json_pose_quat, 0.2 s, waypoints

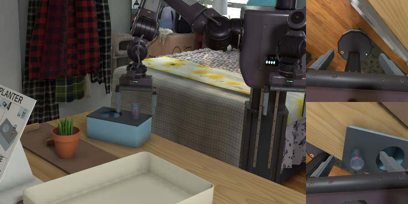R 219 -493 116, 0 0 -100, 0 -100 0, 110. L 308 -10 172, 0 0 -100, 0 -100 0, 110. Base. Camera 1684 -286 608, -95 -10 -30, -11 99 4
{"right": {"position": [0.219, -0.493, 0.116], "rotation": [0.001, -1.000, -0.001, 0.000], "gripper": 0.110}, "left": {"position": [0.308, -0.010, 0.172], "rotation": [0.002, -1.000, 0.000, 0.001], "gripper": 0.110}, "base": [0.000, 0.000, 0.000]}

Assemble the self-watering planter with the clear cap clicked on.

{"right": {"position": [0.221, -0.495, 0.122], "rotation": [0.000, -1.000, -0.001, -0.001]}, "left": {"rotation": [0.001, -1.000, 0.000, 0.001]}}
